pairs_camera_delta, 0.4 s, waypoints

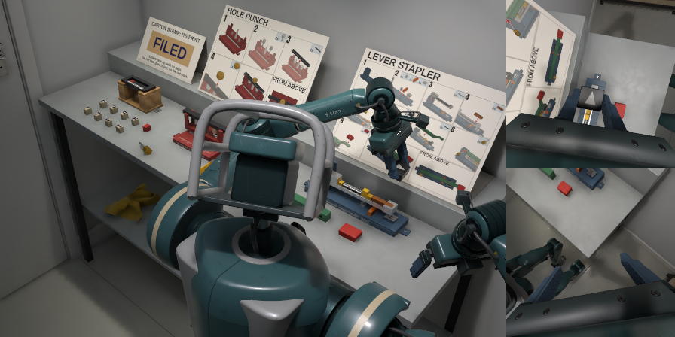R 371 192 1085, -8 50 86, 98 -13 17, 105. L 357 -1 1359, 33 81 49, -65 57 -50, 39. Base. Camera 966, 1 -82 -58

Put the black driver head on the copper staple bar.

R: position x=+0 y=+0 z=+1 rotation rx=+0.0 ry=-0.2 rz=+0.0 | L: position x=-2 y=+58 z=+45 rotation rx=-0.1 ry=-0.3 rz=+0.1 grip=-10 | base forward=+0 left=+0 turn_left=+0.0
